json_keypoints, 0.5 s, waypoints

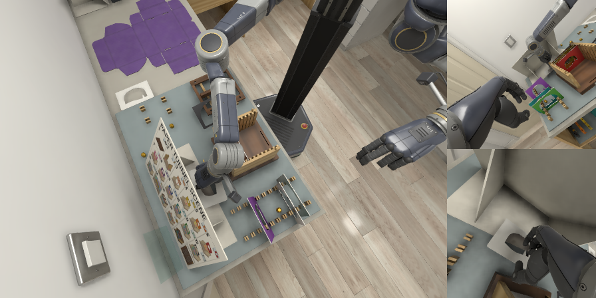R 659 -114 76, -24 17 -96, 70 -66 -29, 22, tips 16 21 106, 17 73 107, 6 44 75, -10 41 66, -21 39 59. L 454 234 302, 31 -10 -94, -71 64 -31, 22, tips 15 -28 124, 24 -66 126, 7 -65 125, -10 -40 66, -21 -39 59. Base. Camera 760 -16 813, -29 -16 -94, -47 88 -1
{"right": {"points": [687.6, -134.4, 191.2, 644.4, -100.2, 82.5, 673.7, -127.9, 70.4], "thumb": [16.3, 21.0, 106.2], "index": [16.8, 72.5, 107.2], "middle": [6.2, 43.8, 74.8], "ring": [-10.1, 40.7, 65.6], "little": [-21.5, 39.3, 59.3]}, "left": {"points": [415.7, 246.2, 415.1, 438.6, 247.2, 295.5, 468.4, 220.5, 308.3], "thumb": [15.1, -28.5, 123.9], "index": [23.7, -65.7, 125.6], "middle": [6.8, -65.3, 125.1], "ring": [-9.6, -40.3, 65.6], "little": [-21.0, -39.5, 59.5]}, "base": [0.0, 0.0, 0.000]}

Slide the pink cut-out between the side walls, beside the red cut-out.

{"right": {"points": [678.9, -127.8, 153.9, 635.7, -93.5, 45.3, 665.1, -121.4, 33.0], "thumb": [16.4, 21.0, 106.3], "index": [16.8, 72.7, 107.3], "middle": [6.2, 43.8, 74.9], "little": [-21.0, 38.6, 58.4]}, "left": {"points": [416.0, 246.1, 415.1, 439.0, 247.0, 295.5, 468.6, 220.5, 308.2], "thumb": [15.0, -28.3, 124.0], "index": [23.6, -65.7, 125.6], "middle": [6.8, -65.2, 125.0], "ring": [-9.7, -40.1, 65.2], "little": [-20.8, -39.5, 59.6]}, "base": [0.1, 0.0, 0.000]}
